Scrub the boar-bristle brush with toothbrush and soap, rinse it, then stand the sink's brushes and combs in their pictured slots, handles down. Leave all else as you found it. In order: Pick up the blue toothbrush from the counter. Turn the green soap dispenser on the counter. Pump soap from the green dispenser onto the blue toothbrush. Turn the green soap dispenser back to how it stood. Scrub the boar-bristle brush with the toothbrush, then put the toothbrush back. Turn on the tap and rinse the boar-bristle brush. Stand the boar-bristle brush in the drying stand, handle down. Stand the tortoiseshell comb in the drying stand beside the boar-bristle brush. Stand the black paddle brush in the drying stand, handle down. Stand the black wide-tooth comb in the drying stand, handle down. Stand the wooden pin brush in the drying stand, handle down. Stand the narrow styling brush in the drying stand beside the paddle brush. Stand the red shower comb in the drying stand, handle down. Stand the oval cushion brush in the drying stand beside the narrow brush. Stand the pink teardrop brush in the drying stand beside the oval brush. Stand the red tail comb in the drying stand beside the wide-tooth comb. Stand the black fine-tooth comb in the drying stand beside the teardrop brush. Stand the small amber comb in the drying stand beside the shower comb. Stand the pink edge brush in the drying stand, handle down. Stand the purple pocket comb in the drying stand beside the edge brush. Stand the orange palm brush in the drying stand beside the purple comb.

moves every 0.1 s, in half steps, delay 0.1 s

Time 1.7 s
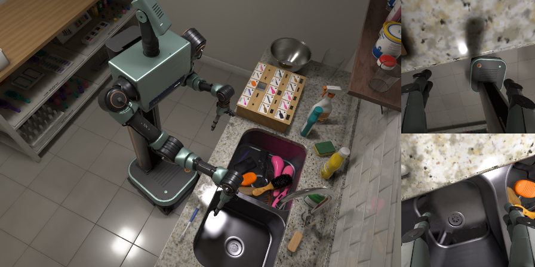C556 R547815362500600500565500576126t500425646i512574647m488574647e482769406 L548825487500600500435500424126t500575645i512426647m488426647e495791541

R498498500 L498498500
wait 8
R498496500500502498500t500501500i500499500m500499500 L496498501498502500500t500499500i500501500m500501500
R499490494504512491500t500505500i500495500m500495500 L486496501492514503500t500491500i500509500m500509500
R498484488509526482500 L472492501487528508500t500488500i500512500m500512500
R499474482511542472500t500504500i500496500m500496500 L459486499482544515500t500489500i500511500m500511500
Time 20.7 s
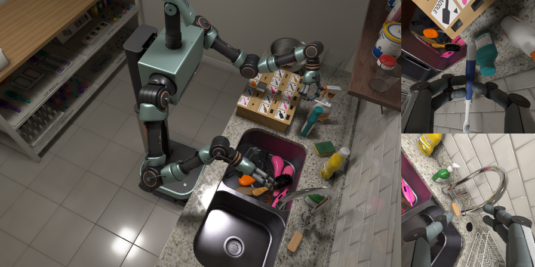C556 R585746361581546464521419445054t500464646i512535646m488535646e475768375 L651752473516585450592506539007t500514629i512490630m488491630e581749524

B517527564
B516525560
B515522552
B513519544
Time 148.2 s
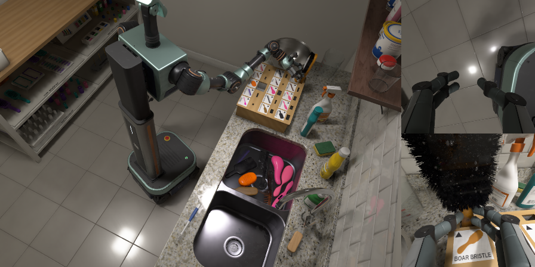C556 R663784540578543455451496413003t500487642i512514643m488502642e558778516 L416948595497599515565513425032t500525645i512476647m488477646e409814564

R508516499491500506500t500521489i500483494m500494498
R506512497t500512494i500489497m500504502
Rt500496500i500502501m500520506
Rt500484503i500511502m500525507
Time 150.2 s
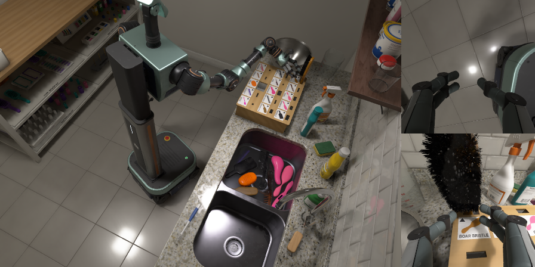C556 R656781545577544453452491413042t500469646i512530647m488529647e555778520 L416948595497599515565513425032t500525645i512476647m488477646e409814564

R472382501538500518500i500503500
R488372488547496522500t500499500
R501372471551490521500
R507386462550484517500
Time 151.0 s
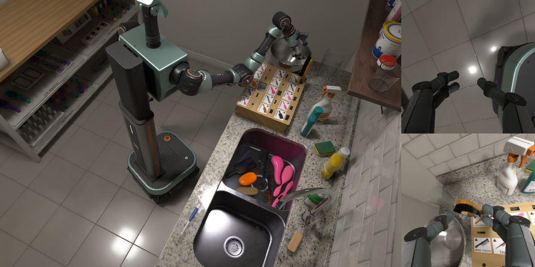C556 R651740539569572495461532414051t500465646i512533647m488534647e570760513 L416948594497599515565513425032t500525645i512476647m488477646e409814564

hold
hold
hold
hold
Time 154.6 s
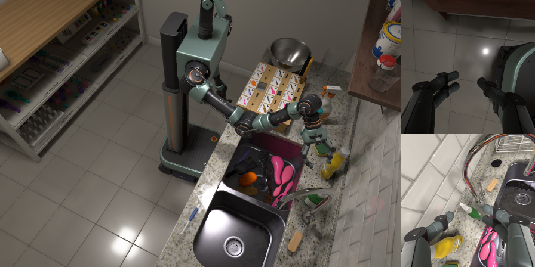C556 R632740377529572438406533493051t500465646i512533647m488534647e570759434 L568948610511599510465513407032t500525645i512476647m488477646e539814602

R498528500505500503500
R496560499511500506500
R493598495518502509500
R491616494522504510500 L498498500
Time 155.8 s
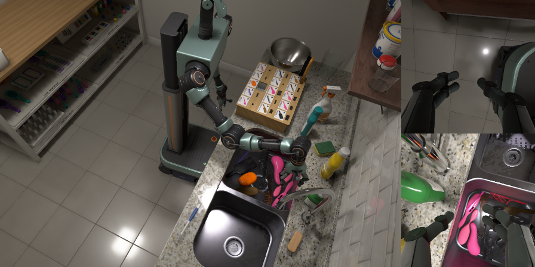C556 R623802380507597476401510511051t500465646i512533647m488534647e556777429 L568948610511599510465513407032t500525645i512476647m488477646e538814602

R461622519525508512500
R463626521522508508500
R467626520519506505500
R473622517514506501500
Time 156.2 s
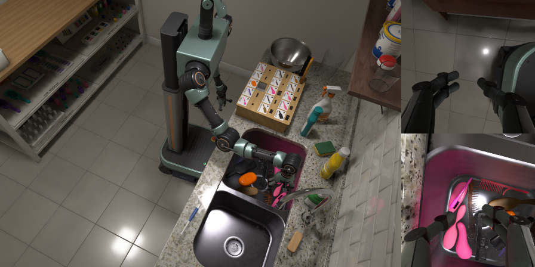C556 R615829384499600492401500517051t500465646i512533647m488534647e549784429 L568948610511599510465513407032t500525645i512476647m488477646e538814602

R478602514512506498500
R484578511508506497500
R491542506
hold
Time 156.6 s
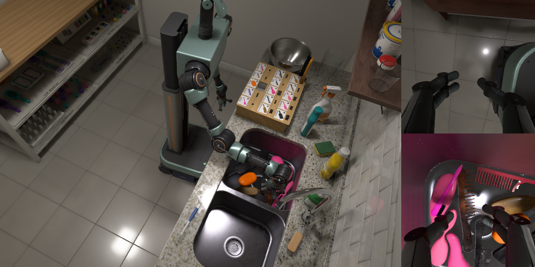C556 R611847387499600500402499520051t500465646i512533647m488534647e545789431 L568948610511599510465513407032t500525645i512476647m488477646e538814602

R498498502
hold
R498500500
R500514500
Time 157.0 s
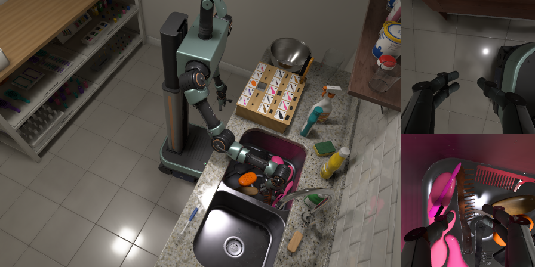C556 R611849387500600500402500521051t500465646i512533647m488534647e544789431 L568948610511599510465513407032t500525645i512476647m488477646e539814602

R502532500
R502546502502500498500
R502548502
R500538500
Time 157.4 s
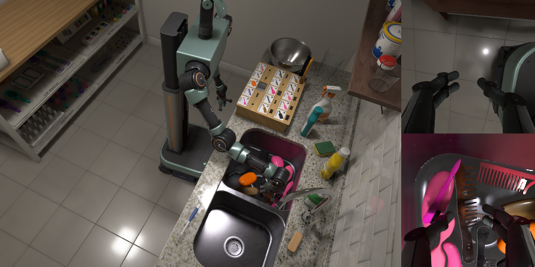C556 R611857387500600501402500521051t500465646i512533647m488534647e546789431 L568948610511599510465513407032t500525645i512476647m488477646e539814602

R500522500
R498508500
hold
hold
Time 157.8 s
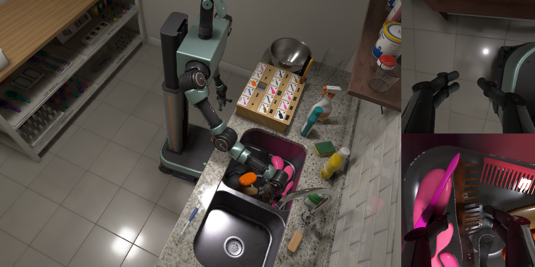C556 R612861387501600501402500521051t500465646i512533647m488534647e548788432 L568948610511599510465513407032t500525645i512476647m488477646e538814602

Rt500505500i500495500m500496500
Rm500495500
Rt500506500i500495500m500495500
Rt500506500i500494500m500495500
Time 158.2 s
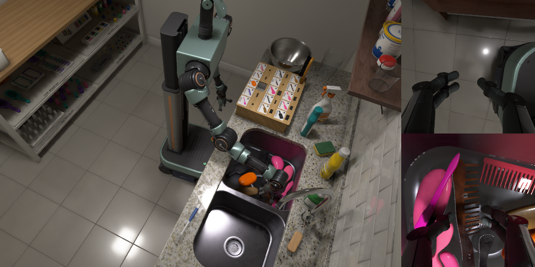C556 R611861387501600501402500521043t500469646i512530647m488530647e547788432 L568948610511599510465513407032t500525645i512476647m488477646e538814602

Rt500506500i500494500m500495500
Rt500501500i500499500m500499500
Rt500507498i500495499m500496499
Rt500512496i500491497m500491498
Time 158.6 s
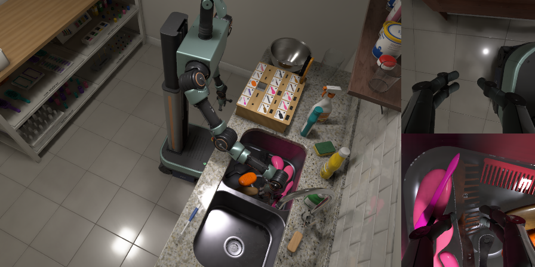C556 R611861387501600501402500521039t500471646i512528647m488528647e547788432 L568948610511599510465513407032t500525645i512476647m488477646e538814602

Rt500516495i500488496m500488497
Ri500488497
hold
hold
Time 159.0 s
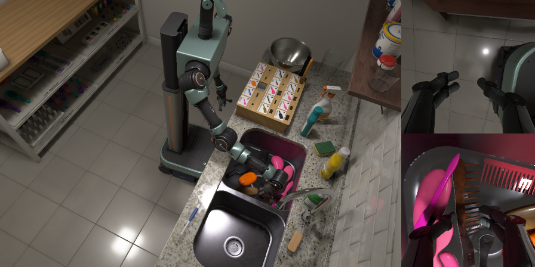C556 R611861387501600501402500521037t500473645i512527647m488527647e547788432 L568948610511599510465513407032t500525645i512476647m488477646e538814602

R499496504
R499494508
R501486516
R501474518
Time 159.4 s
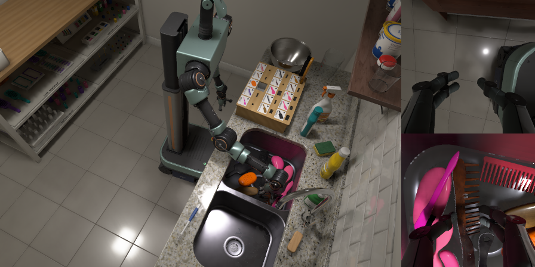C556 R612861388501600501402500521037t500473645i512527647m488527647e547789432 L568948610511599510465513407032t500525645i512476647m488477646e538814602

R501456514
R501436506498498500500
R508412497484482501500
R514392489468466502500
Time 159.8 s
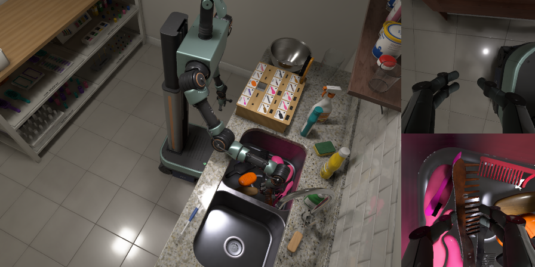C556 R612851390501600499402501519037t500473645i512527647m488527647e545791433 L568948610511599510465513407032t500525645i512476647m488477646e538814602

R516380487458458502500
R516376485454458502500
R513378481451460499500
R512380475453462496500
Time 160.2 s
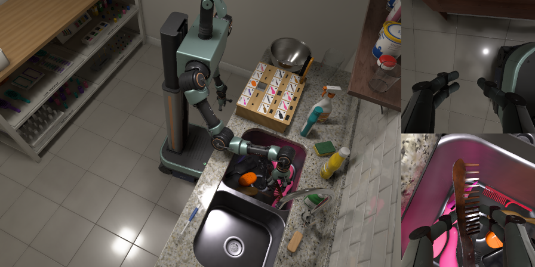C556 R616827386504595470400501490037t500473645i512527647m488527647e544793436 L568948610511599510465513407032t500525645i512476647m488477646e538814602

R509380472451464497500
R510382468450466495500
R510382468450468495500
R508378466448470493500
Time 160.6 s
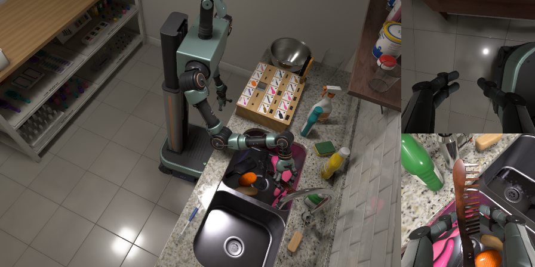C556 R619802379518579442406496466037t500473645i512527647m488527647e544795438 L568948610511599510465513407032t500525645i512476647m488477646e539814602

R506378468446472494500
R504378469446476494500
R505376471448480491500
R503378473449484489500
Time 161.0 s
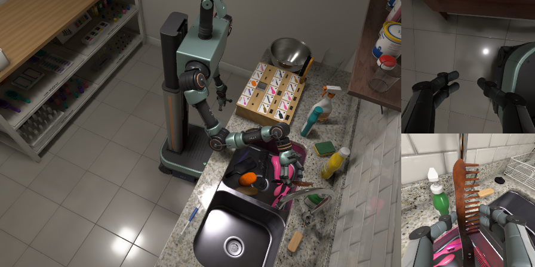C556 R620777372533552421414483452037t500473645i512527647m488527647e541795436 L568948610511599510465513407032t500525645i512476647m488477646e539814602

R504376475449488487500
R502380475453490486500
R500394480459494485500
R497420486469496487500
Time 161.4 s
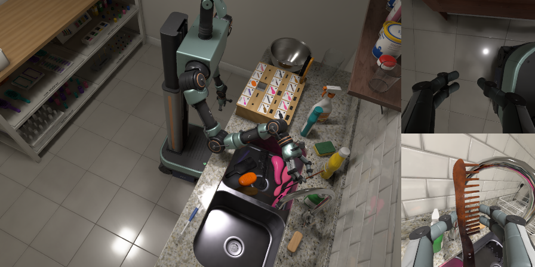C556 R622751366543520412416473453037t500473645i512527647m488527647e540794432 L568948610511599510465513407032t500525645i512476647m488477646e539814602

R497456494484498493500
R498480498493498497500
hold
hold
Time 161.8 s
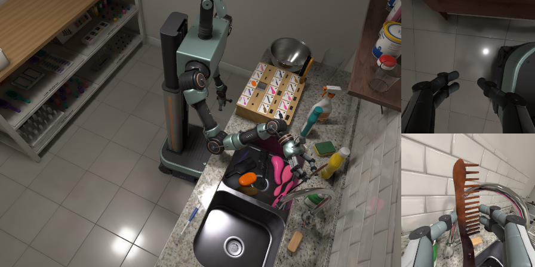C556 R621743365545509411416472454037t500473645i512527647m488527647e539792430 L568948610511599510465513407032t500525645i512476647m488477646e539814602

hold
B496500506
B490499516
B481498528
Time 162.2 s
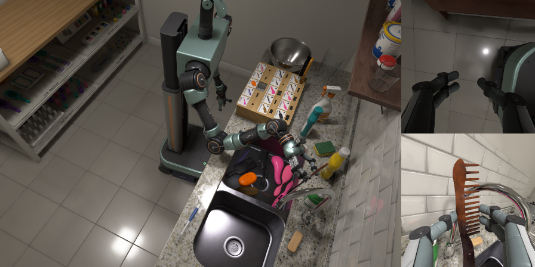C556 R623744366546509412416472453037t500473645i512527647m488527647e539792430 L567948611511599510466513407032t500525645i512476647m488477646e538814602

B474497539
B467496550
B461495559
B456494567
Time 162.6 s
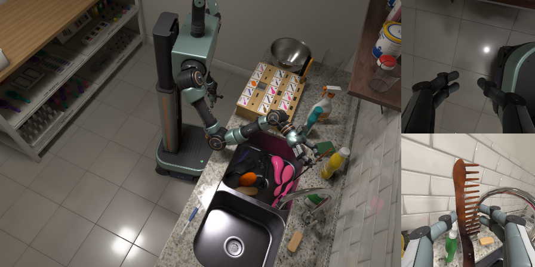C556 R631743383556509418422472444037t500473645i512527647m488527647e540792435 L547948620510599511477513404032t500525645i512476647m488477646e521814607

B453493573
B450492579
B447491582
B447491582
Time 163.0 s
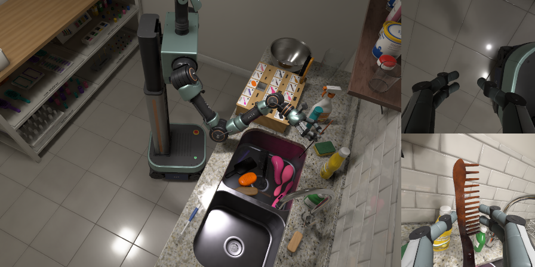C556 R641743416573509432436472428037t500473645i512527647m488527647e541792447 L508948629507599513498513401032t500525645i512476647m488477646e488814611

B447492582
R498498498 B449492580
B451493577
B454493571
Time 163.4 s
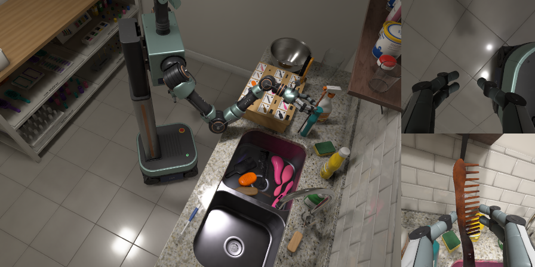C556 R644743449585509448452472417037t500473645i512527647m488527647e540792461 L471948630505599514519513403032t500525645i512476647m488477646e449814607

B459494563
B465495554
B471496546
B478498534
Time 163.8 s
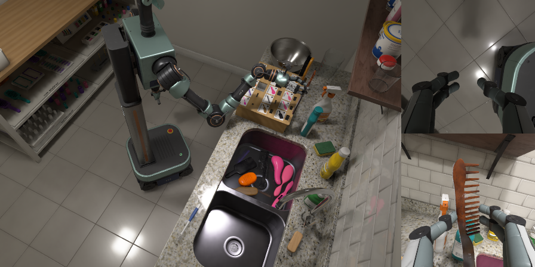C556 R641743478593509465468472409037t500473645i512527647m488527647e536792471 L437948624502599515537513408032t500525645i512476647m488477646e420814598

B486499522
B493500511
hold
hold
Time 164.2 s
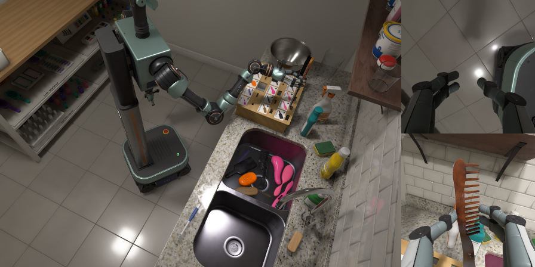C556 R638743490596509472475472407037t500473645i512527647m488527647e534792475 L424948620501599515543513411032t500525645i512476647m488477646e409814593

hold
hold
hold
R508496519508502497500
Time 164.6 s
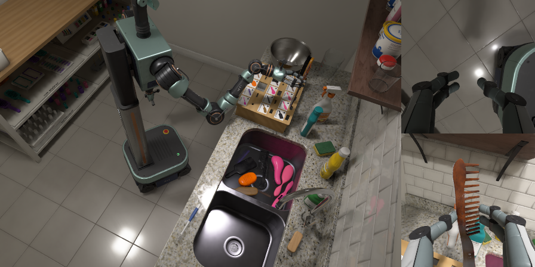C556 R639743490596509472475472407037t500473645i512527647m488527647e535792474 L424948620501599515543513411032t500525645i512476647m488477646e410814593

R524498544515506491500
R538498572520510488500
R545496589520512486500
R545494602522510486500
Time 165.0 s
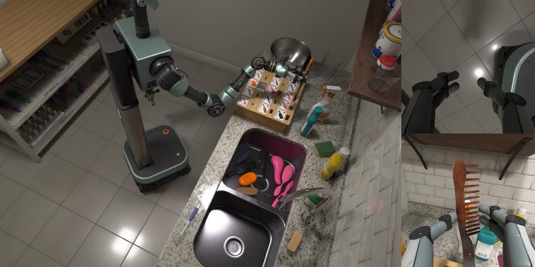C556 R645743499594506468469484406037t500473645i512527647m488527647e536791487 L424948620501599515543513411032t500525645i512476647m488477646e409814593

R543496600520510486500
R533504581514506489500
R523514561509504492500
R512522530505502495500
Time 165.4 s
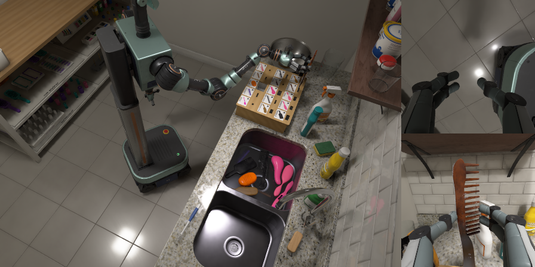C556 R654743518593502463463498407037t500473645i512527647m488527647e538783508 L424948620501599515543513411032t500525645i512476647m488477646e409814593

R501522508
R497516496
hold
hold
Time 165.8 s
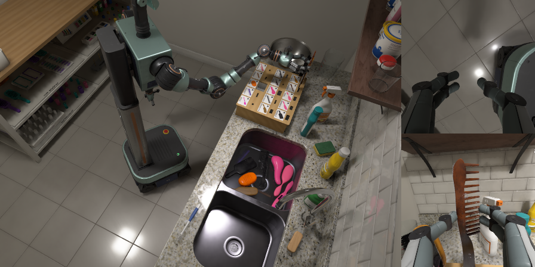C556 R655747521592501462462500408037t500473645i512527647m488527647e537782511 L424948620501599515543513411032t500525645i512476647m488477646e409814593

R500498498
hold
hold
R498502498500502500500
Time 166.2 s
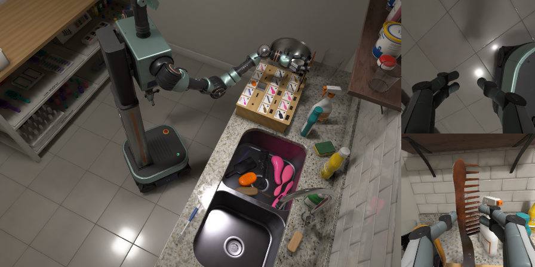C556 R655748521592501462462499408037t500473645i512527647m488527647e537782511 L424948620501599515543513411032t500525645i512476647m488477646e409814593

R499506496500506498500
R500510498500508498500
R502510498500508498500
R500508498498506498500
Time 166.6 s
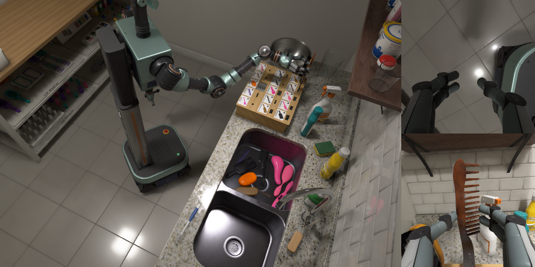C556 R655750520591501458458499409037t500473645i512527647m488527647e537782512 L424948620501599515543513411032t500525645i512476647m488477646e409814593

R499508496498506498500
R499510496500504500500
R500510498
R498510498
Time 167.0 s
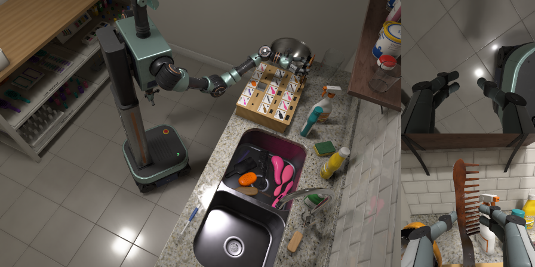C556 R655752520589500455455499411037t500473645i512527647m488527647e537781512 L424948620501599515543513411032t500525645i512476647m488477646e409814593

R498510498
R498498498
hold
R502498500
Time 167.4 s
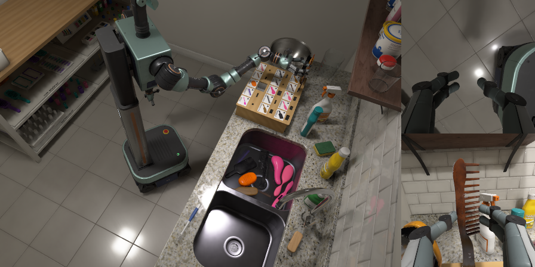C556 R655752520589500455455499411037t500473645i512527647m488527647e537781512 L424948620501599515543513411032t500525645i512476647m488477646e409814593

hold
hold
hold
R498490498
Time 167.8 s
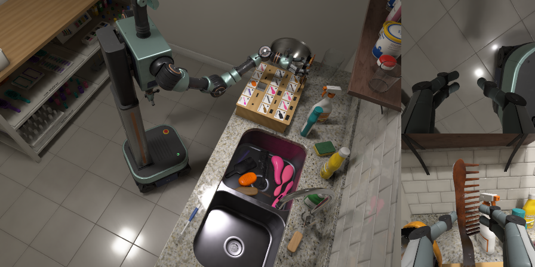C556 R656752520589500455455499411037t500473645i512527647m488527647e537781512 L424948620501599515543513411032t500525645i512476647m488477646e409814593

R498486498
R498486498
hold
hold
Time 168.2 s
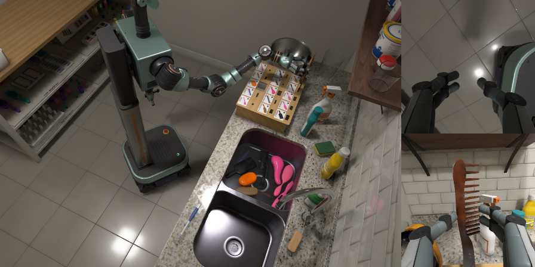C556 R655750520589500455455499411037t500473645i512527647m488527647e538780513 L424948620501599515543513411032t500525645i512476647m488477646e409814593

hold
hold
R497500496500498500500
R497502496500494500500
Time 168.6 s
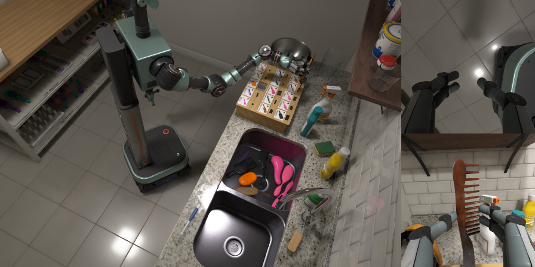C556 R655750520589500455455499411037t500473645i512527647m488527647e538780513 L424948620501599515543513411032t500525645i512476647m488477646e409814593

R497502496502492500500
R497502496
R497506496
R498510498
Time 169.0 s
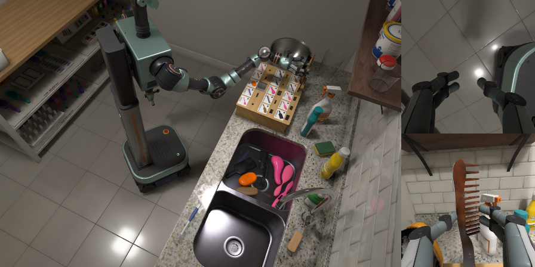C556 R655751520591500459459500409037t500473645i512527647m488527647e537782511 L424948620501599515543513411032t500525645i512476647m488477646e409814593

R498512498
R498510498
R498508498
hold
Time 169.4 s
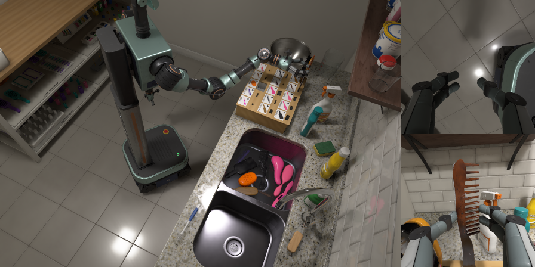C556 R655754520591500459459500409037t500473645i512527647m488527647e536783511 L424948620501599515543513411032t500525645i512476647m488477646e409814593

hold
hold
R498510498
R498524498
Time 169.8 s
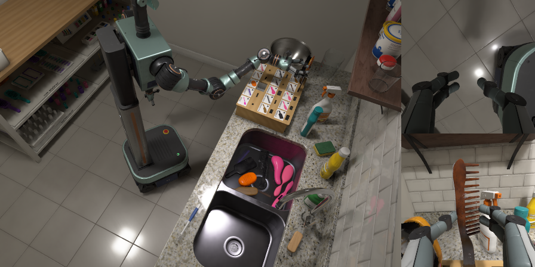C556 R655754520591500459459500409037t500473645i512527647m488527647e536783511 L424948620501599515543513411032t500525645i512476647m488477646e409814593

R498540498
R498546500500498498500
R498552500498498500500
R498548500
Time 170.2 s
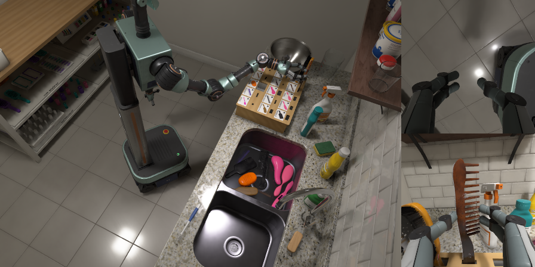C556 R655763520591500459459500409037t500473645i512527647m488527647e534786510 L424948620501599515543513411032t500525645i512476647m488477646e409814593

R500542502496500501500
R501530506494500501500
R501522506494500503500
R501514504494500503500t500511497i500491498m500492498
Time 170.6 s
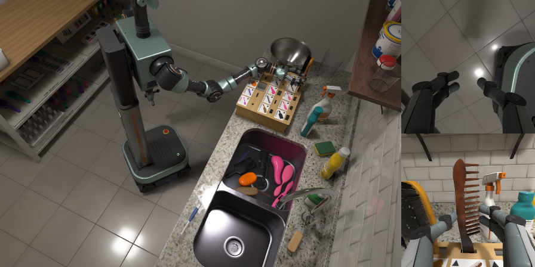C556 R656771521591500459459496409037t500473645i512527647m488527647e533788509 L424948620501599515543513411032t500525645i512476647m488477646e409814593

R498506502t500504499i500497499m500497499
R498500500t500499500i500501500m500501500
Rt500498500i500502500m500502500
Rt500497500i500503500m500503500
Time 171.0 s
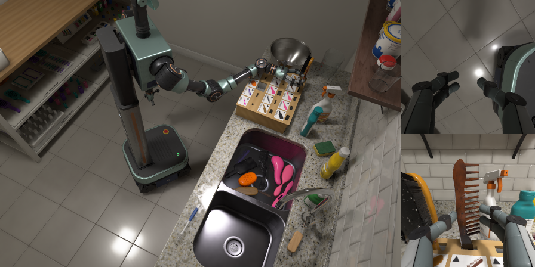C556 R656773522591500459459494409039t500471646i512528647m488529647e533788510 L424948620501599515543513411032t500525645i512476647m488477646e409814593

Rt500496500i500504500m500504500
Rt500493500i500506500m500506500
Rt500495500m500504500
Ri500503500
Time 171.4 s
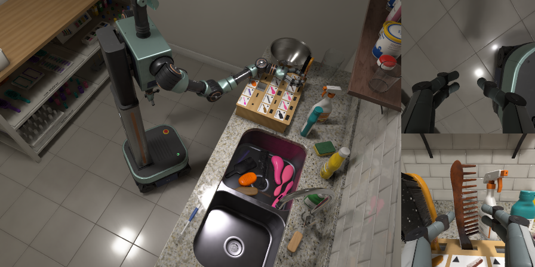C556 R656773522591500459459494409050t500466646i512533647m488533647e533788510 L424948620501599515543513411032t500525645i512476647m488477646e409814593

hold
hold
hold
hold
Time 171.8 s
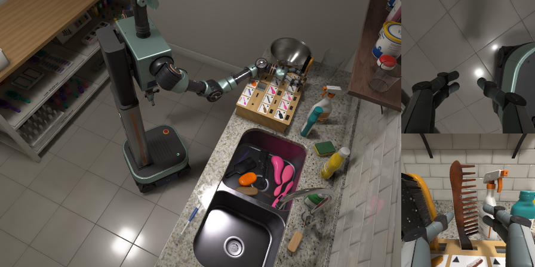C556 R656773521591500459459494409052t500465646i512535647m488534647e533788510 L424948620501599515543513411032t500525645i512476647m488477646e409814593

hold
R485498505
R469496510
R453496519
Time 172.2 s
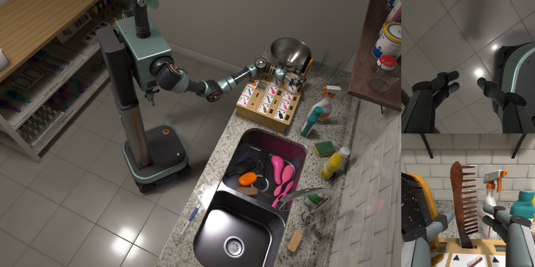C556 R655773522591500459459494409053t500465646i512535647m488534647e532788510 L424948620501599515543513411032t500525645i512476647m488477646e409814593

R442492517500502502500t500496500i500504500m500504500
R447492489501506514500t500487500i500512500m500513500
R461490452499510529500t500483500i500517500m500517500
R473488420498510545500
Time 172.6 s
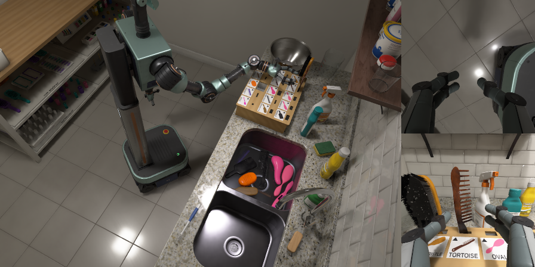C556 R644772523590506457458491410067t500457646i512542647m488542647e525793512 L424948620501599515543513411032t500525645i512476647m488477646e409814593

R482488402498508555500
R489484396501502561500
R493484394502498565500
R493488396504492564500
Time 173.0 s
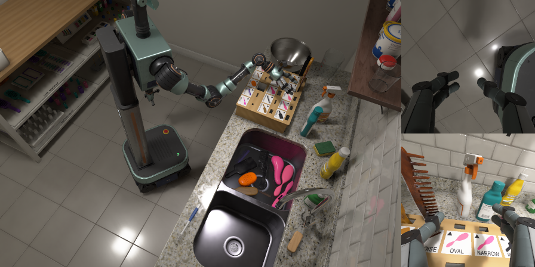C556 R640770503580539454461475411087t500447646i512552647m488552647e532791502 L424948620501599515543513411032t500525645i512476647m488477646e409814593

R492494390505486562500
R486504389508480555500
R481514386507476552500
R475518387509474547500
